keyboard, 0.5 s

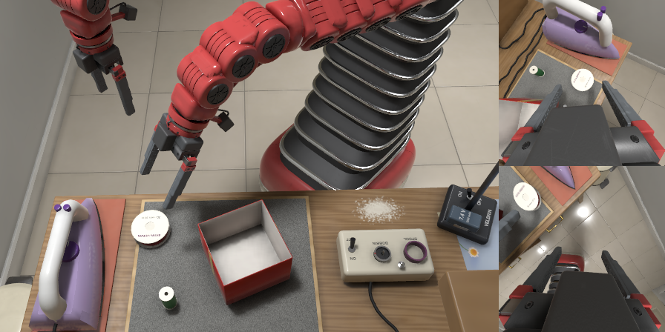R -274 681 653, 0 100 0, -72 0 69, 80. L -178 728 475, -43 85 -30, -56 0 83, 80. Camera 878, -1 82 58, 100 1 0

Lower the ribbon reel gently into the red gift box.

R> d1 f49 w1 L> f49
